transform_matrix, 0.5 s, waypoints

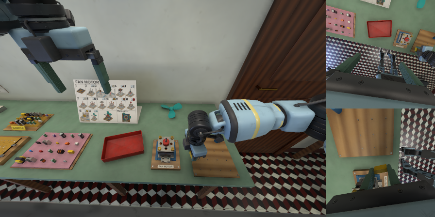R 379 -122 121, -1 -7 -100, -98 -18 3, 35. L 377 212 463, 0 0 -100, 0 -100 0, 110. Base. Head 2 42. Camera 146 3 607, 74 3 -67, 3 -100 0
right matrix: 0.185 -0.983 -0.012 0.379 -0.980 -0.184 -0.074 -0.122 0.071 0.025 -0.997 0.121; gripper: 0.035
left matrix: 1.000 0.002 -0.001 0.377 0.002 -1.000 -0.001 0.212 -0.001 0.001 -1.000 0.463; gripper: 0.110
base: 0.000 0.000 0.000
head: 0.034 0.734

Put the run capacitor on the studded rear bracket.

right matrix: 0.909 -0.408 0.088 0.383 -0.400 -0.911 -0.097 -0.038 0.120 0.053 -0.991 0.142; gripper: 0.030
left matrix: 1.000 0.002 -0.001 0.377 0.002 -1.000 -0.002 0.212 -0.001 0.002 -1.000 0.463
